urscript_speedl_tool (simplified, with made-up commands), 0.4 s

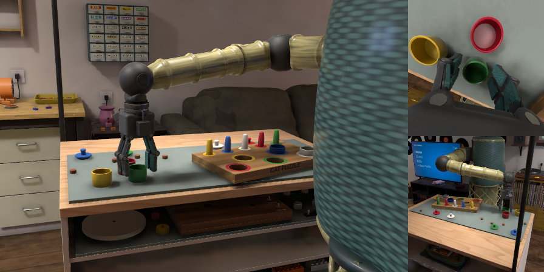R -170 333 1002, 0 100 0, 82 0 57, 66. Camera 380, 1 24 97, 100 -2 0

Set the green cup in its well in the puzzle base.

speedl(in_tool([0.000, -0.002, 0.001, 0.00, 0.00, 0.00]), a=5)
rq_move(170)
